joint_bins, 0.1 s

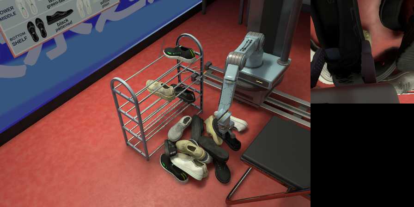R joints -12 72 1 81 -2 33 97, 621 138 149, -3 7 -100, 99 -16 -4, 60. Torso joints 8. Base. Camera 1731 731 1593, -50 -54 -67, -66 74 -10

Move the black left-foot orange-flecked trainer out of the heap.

128 128 128 128 128 128 128 181 128 128 128 128
